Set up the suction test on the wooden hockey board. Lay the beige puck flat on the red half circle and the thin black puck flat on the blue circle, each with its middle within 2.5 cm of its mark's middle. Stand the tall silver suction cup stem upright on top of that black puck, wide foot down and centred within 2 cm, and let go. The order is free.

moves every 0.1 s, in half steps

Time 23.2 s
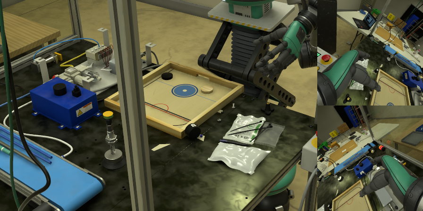C532 R454645665514554417401510490096t515488623i521606624m504606625r487607622l472604602e469661781 L566664567414549511505486599096t515512623i521394624m504394625r487393622l472396602e622702641

hold
R500506500 L500506500
R500522498e498518499 L500524498e512518499
R498542499502500500500e495538497 L500542498502500500500e519538495
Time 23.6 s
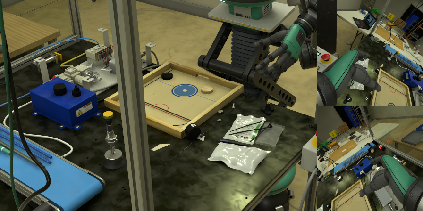C532 R454649665514554417401510490096t515488623i521606624m504606625r487607622l472604602e470663781 L566668567414550511504486599096t515512623i521394624m504394625r487393622l472396602e623703641

R497556497e496556493 L498554499e517550496
R494560491501500498500e496556493 L498550499500500500500e514548498
R491568490503500495500e496550493 L500546500e512546497
R491570490505500495500e494548493 L502540501e511544493
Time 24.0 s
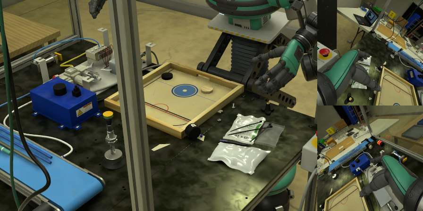C532 R453664663516555418401513490096t515488623i521606624m504606625r487607622l472604602e469675780 L565679567414550511504485599096t515512623i521394624m504394625r487393622l472396602e627714641

R492562492505500497500e492546492 L502530501e513542486
R494540493e487536491 L502514501498500500500e513534480
L500500502e511514485
L500494502e505500497
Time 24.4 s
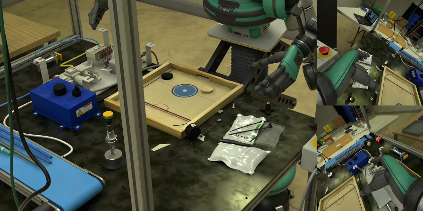C532 R452671661516557419401514491096t515488623i521606624m504606625r487607622l472604602e467682778 L565681567414550511504486599096t515512623i521394624m504394625r487393622l472396602e629720637

Le501496504
R501504504
hold
hold
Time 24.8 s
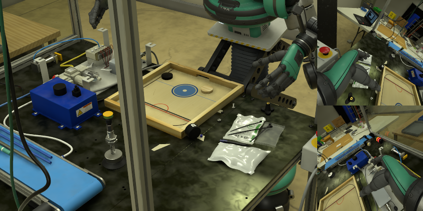C532 R452671662516557419402514490096t515488623i521606624m504606625r487607622l472604602e467682778 L566681567414550511504486599096t515512623i521394624m504394625r487393622l472396602e630720638

Li498500500m500512501r500507501l500501501
Li496500500m500543488r500533498l501518507
Li495500500m501558464r502561474l505549500
Lm502542455r502554453l507562474
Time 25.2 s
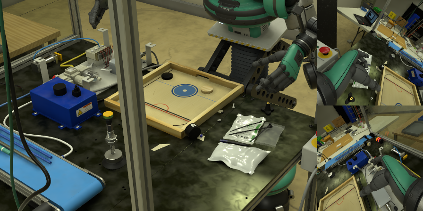C532 R452671662516557419401514490096t515488623i521606624m504606625r487607622l472604602e467682778 L566681567414550511504486599076t515512623i517395624m505447601r487446607l474433608e629720638

Li498500500m502518467r504529453l505542454
L500500500m501504486l503514460
Lm500502493l500499482
Lm500501495r500500495l501500495
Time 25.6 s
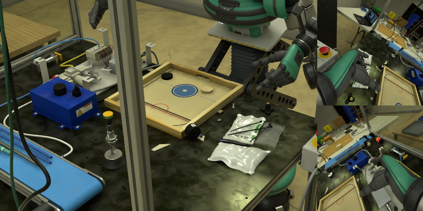C532 R452671662516557419401514490096t515488623i521606624m504606625r487607622l472604602e467682778 L566681567414550511504486599072t515512623i515395624m506456576r490461570l478461562e629720638

L486502503t500495501i500505501r500499496l501500498
L455506509500502498500t500490502i500510502
L425508515497504495500t500488501i500512501l500500499
R500500500 L405510522496504491500t500487500i500513500
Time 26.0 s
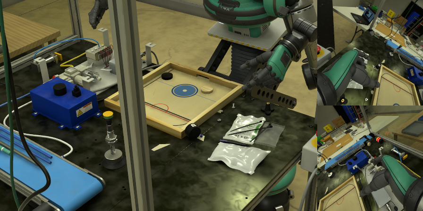C532 R452671662516557419401514491096t515488623i521606624m504606625r487607622l472604602e467682778 L555683569415552512506487599054t515501625i515407626m506457574r490460566l479461560e628720636

L396512531495506489500t500490500i500511500
L396512537493506487500t500491500i500505500
L400514544493506487500i500504500
L402514554493506487500t500498500
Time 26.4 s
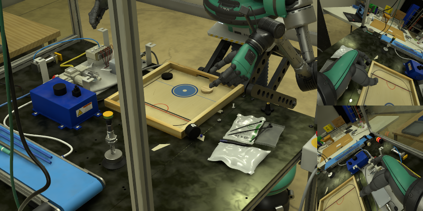C532 R452671662516557419401514491096t515488623i521606624m504606625r487607622l472604602e467682778 L533686578421560513509491599039t515491625i516415625m506457574r490460566l479461560e622718630

L409516563493506487500t501486499i501516499m500500498r500500498l500500498
L417516573493506487500t500499500i500501500m500499500r500500499l500500499
L431516584495508487500i499497500m500500501
L446514594495508487500m500500501r500500501
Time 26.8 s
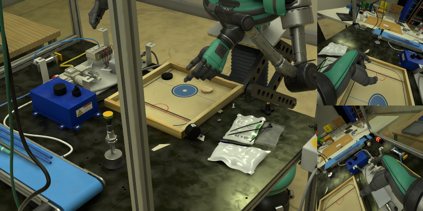C532 R452671662516557419401514491096t515488623i521606624m504606625r487607622l472604602e467682778 L516690594428569514514495599036t515488625i515418625m506456574r490460565l478461559e613718628

L462514601495506487500
L476514607493506487500
L487514611493508487500
L493514611495508487500
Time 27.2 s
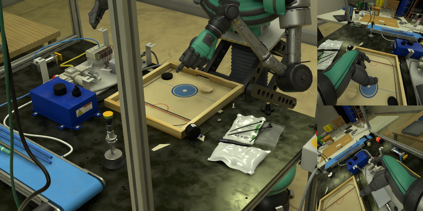C532 R452671662516557419401514491096t515488623i521606624m504606625r487607622l472604602e467682778 L511694617436576513518499598038t515489625i515417625m506456574r490460566l478461559e606719630

L492518607495508487500
L487526604495508487500e461504510
L485536595495508487500e468504510
L482544577497506488500e479506516
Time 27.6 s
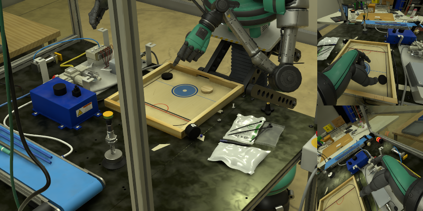C532 R452671662516557419402514491096t515488623i521606624m504606625r487607622l472604602e467682778 L509701639444582512523501597038t515489625i515417625m506456574r490460566l478461559e599720632

L478544553
L481540530499502496500
L486528512500502498500
hold
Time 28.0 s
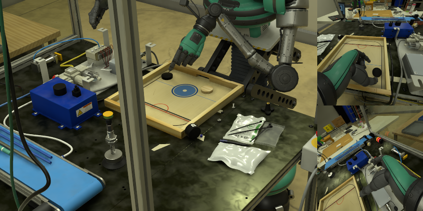C532 R452671662516557419401514491096t515488623i521606624m504606625r487607622l472604602e467682778 L505708644446583512524501597038t515489625i515417625m506456574r490460566l478461559e598722635

L500504500
hold
hold
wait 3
L490516501
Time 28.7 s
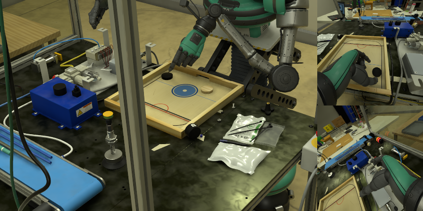C532 R452671662516557419401514490096t515488623i521606624m504606625r487607622l472604602e467682778 L506708644446583512524501597038t515489625i515417625m506456574r490460566l478461559e599722635

L482532503
L478540504
L480538503
L484532504e504500499
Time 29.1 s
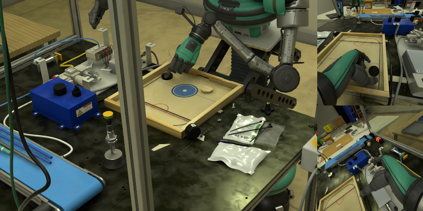C532 R452671662516557419401514491096t515488623i521606624m504606625r487607622l472604602e467682778 L501716645446583512524501597038t515489625i515417625m506456574r490460566l478461559e600723637

L488522503
L494512501
hold
hold
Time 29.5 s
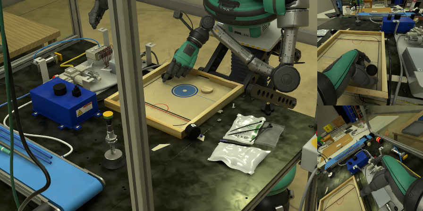C532 R452671662516557419401514490096t515488623i521606624m504606625r487607622l472604602e467682778 L500719645446583512524501597037t516489625i515417625m506456574r490460566l478461559e601723636

Lt499500500
Lt499496500i500503500
L500500500500500498500t499490500i500508500
Lt499488500i500512500
Lt499489500i500511500
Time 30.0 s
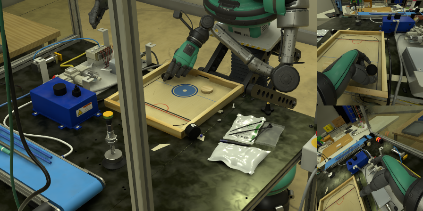C532 R452671662516557419401514490096t515488623i521606624m504606625r487607622l472604602e467682778 L500719645446583512524501597026t516482625i515425625m506456574r490460566l478461559e600723636

Lt499498499i500503499
Lt499494498i501507498m500500498r500500498l501500499
Lt500490498i502510498m500500497r500500497l501499497
Lt500494499i501505499m500500497
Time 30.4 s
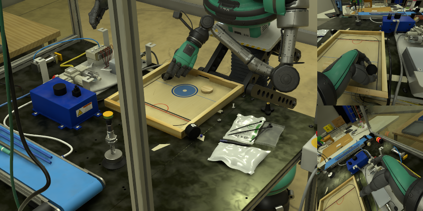C532 R452671662516557419401514490096t515488623i521606624m504606625r487607622l472604602e467682778 L500719645446584512524501597023t516480624i515428625m506456573r490460565l479461558e600723636

Lt499496500i500504500m500500497r500500497l501500497
Lm500500497r500500497l500500498
Lm500500497l500500498
L500498500t500494499i501507499m500500497r500499498
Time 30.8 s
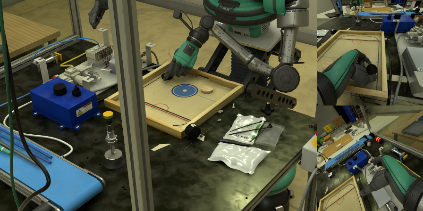C532 R452671662516557419401514490096t515488623i521606624m504606625r487607622l472604602e467682778 L500719645446584512524501597023t516479625i515427625m506456569r490460561l479460555e600723636

L501484498
L504468493l500499499
L518464473r500499499
L531470451
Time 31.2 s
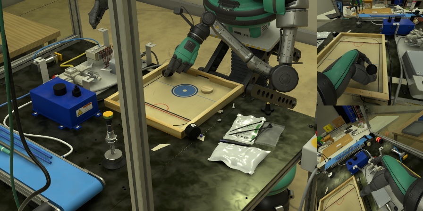C532 R452671662516557419402514490096t515488623i521606624m504606625r487607622l472604602e467682778 L501714643446584512524501597022t516479624i515428625m506456567r490459559l478460553e599722635

L540482432
L545494425e566484469
L542504429e573482471
L538510439e569484480
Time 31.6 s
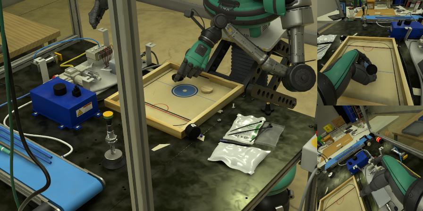C532 R452671662516557419401514490096t515488623i521606624m504606625r487607622l472604602e467682778 L510712628446584512524501597022t516479624i515428625m506456567r490459559l478459553e612719629

L528522456
L517528471
L509528485
L503524495
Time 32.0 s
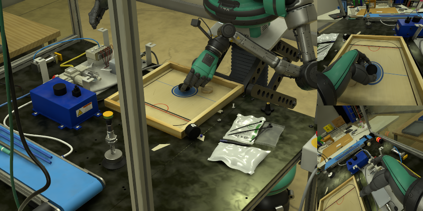C532 R452671662516557419402514490096t515488623i521606624m504606625r487607622l472604602e467682778 L515717621447584513524501597022t516479624i515428625m506456567r490459559l478459553e622717629

L500514500
hold
Lt500493499i500507499
Lt500492499i500508499m500499499r500499499
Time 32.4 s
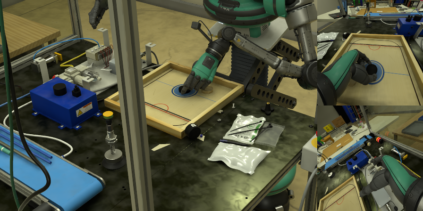C532 R452671662516557419401514490096t515488623i521606624m504606625r487607622l472604602e467682778 L515719621446584512524501597022t517479624i515428625m506456567r490458559l478459553e623717629

Lt500494499i500507499l500500499
L500500500500500502500t500498500i500502500m500500499r500500499l500500499
Lt500501500i500499500m500501501r500501501l500500501
Lt500501500i501498500l500500501
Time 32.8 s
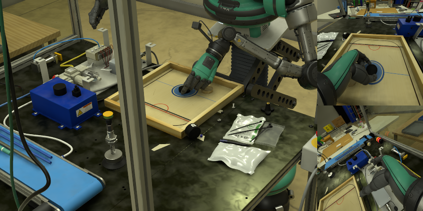C532 R452671662516557419401514490096t515488623i521606624m504606625r487607622l472604602e467682778 L515719621446583512524501597023t517480625i515427625m506456566r490458558l478459553e623717630

Lt500502500i501498500
Lt500502500i500497500
Lt500506500i500495500m500500501r500500501l500500501
Lt499508500i500494500m500500504r500501503l500500502
Lt498508500i500495500m500500505r500501505l500500503
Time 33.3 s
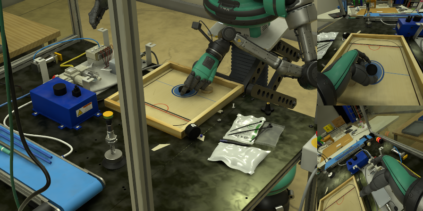C532 R452671662516557419401514490096t515488623i521606624m504606625r487607622l472604602e467682778 L515719621446583513524501597033t517487625i515420625m506457569r490459561l478459555e623717630

Lt498506500m500500505r500501505l500500502
L500496500t498505500i500498500r500500502l500500502
L497472495500506500500t498504499m500500502r500500502l501501503
L490448484498512500500t499501500
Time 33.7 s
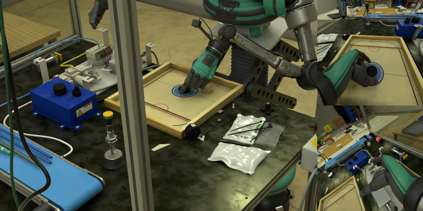C532 R452671662516557419401514490096t515488623i521606624m504606625r487607622l472604602e467682778 L514715620446583514527501596040t515493624i515418625m506457573r490460565l478460558e622717629

L477452467498522500500t500498500m500500501l501501502
L470472454500532500500
L485484448500538500500t500497500e514466459
L508490452500538500500e539462465
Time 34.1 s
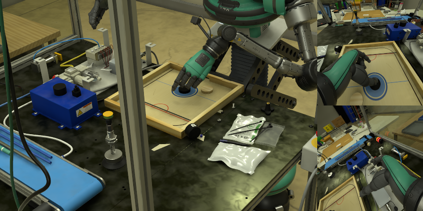C532 R452671662516557419402514491096t515488623i521606624m504606625r487607622l472604602e467682778 L510710611451584526549501587038t515490624i515418625m506457574r490460566l479461560e620712621

L538494472500536502500t500499500
L558496493500536502500
L568498507500538502500
L567498510500538500500
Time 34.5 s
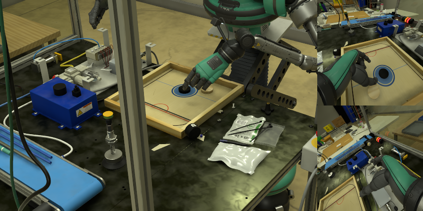C532 R452671662516557419402514490096t515488623i521606624m504606625r487607622l472604602e467682778 L523709610460583538571502571037t515489624i515418625m506457574r490460566l479461560e636704618

R500500500 L565498512500536500500
L561498513500532500500
L551498512500522500500
L535500510502512500500
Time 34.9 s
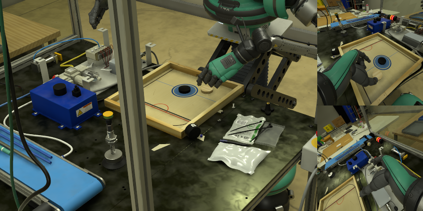C532 R452671662516557419402514490096t515488623i521606624m504606625r487607622l472604602e467682778 L535708613468583545583502556037t515489624i515418625m506457574r490460566l479461560e649695621

L518500506502506500500
L507500502
hold
hold
L500500500
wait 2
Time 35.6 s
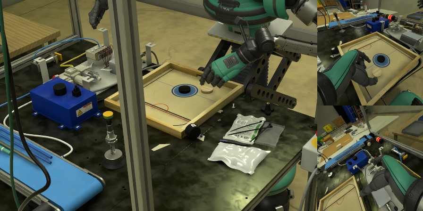C532 R452671662516557419401514490096t515488623i521606624m504606625r487607622l472604602e467682778 L536708613469583546584501554037t515489624i515418625m506457574r490460566l479461560e651694622

L496516507
L491532515
L488540518
L488538518
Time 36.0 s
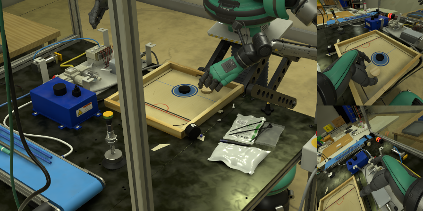C532 R452671662516557419401514490096t515488623i521606624m504606625r487607622l472604602e467682778 L535714616469583546584501554037t515489624i515418625m506457574r490460566l479461560e651696623

L491532515500498500500
L494524510
L497512505
L499504502
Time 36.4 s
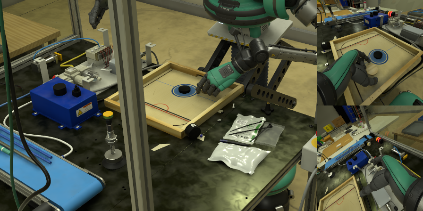C532 R452671662516557419401514490096t515488623i521606624m504606625r487607622l472604602e467682778 L533719618468583546584501555037t516489624i515418625m506457574r490460566l479461560e650698625

hold
hold
L500502500498500500500t499498500i500503500
Lt499492500i500508500
Lt499488500i500512500
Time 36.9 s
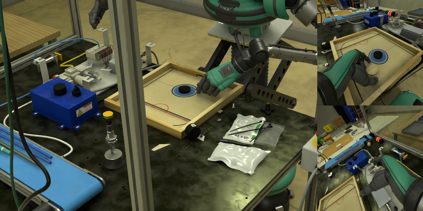C532 R452671662516557419401514490096t515488623i521606624m504606625r487607622l472604602e467682778 L533719618469583546584502555034t517488624i515421626m506457574r490460566l479461560e650698625

Lt498489500i499511500
Lt498491500i500505500
Lt498500499
Lt498496499i501507499m500500499r500500499l500500499
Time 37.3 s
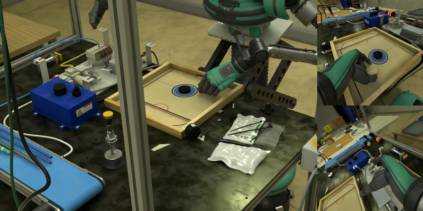C532 R452671662516557419401514490096t515488623i521606624m504606625r487607622l472604602e467682778 L533719618468583545584502555023t517481625i515428626m506457574r490460566l479461560e650698625

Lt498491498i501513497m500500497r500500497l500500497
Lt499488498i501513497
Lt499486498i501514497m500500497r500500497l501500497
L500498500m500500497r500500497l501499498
